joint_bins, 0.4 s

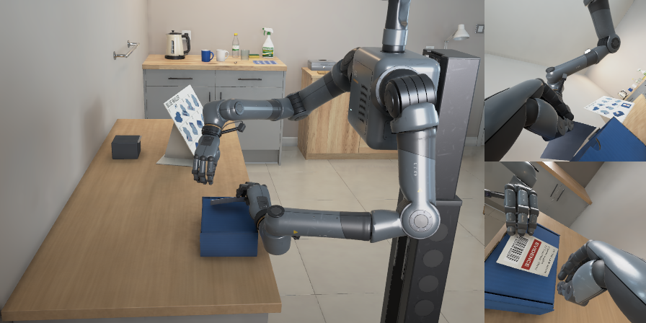R joints 35 41 -40 103 71 -64 -27, 557 -56 948, 2 4 -100, 27 96 5, 2, tips 17 40 121, 24 56 123, 6 59 124, -14 61 121. L joints -12 17 -10 102 123 -60 -112, 439 28 925, 45 -82 -36, 0 41 -91, 0, tips 17 -40 123, 24 -53 125, 6 -54 124, -13 -52 121. Torso joints 738. Base. Camera 483 1374 1519, -2 -94 -34, -100 1 3

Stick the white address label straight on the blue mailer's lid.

128 128 128 128 128 128 128 27 127 122 131 128 131 130 128 129 129 128 128 128 128 127 130 123 129 123 125 0 128 128 128 128 128 128 128 128 128 128 128 128 128 128 128 128
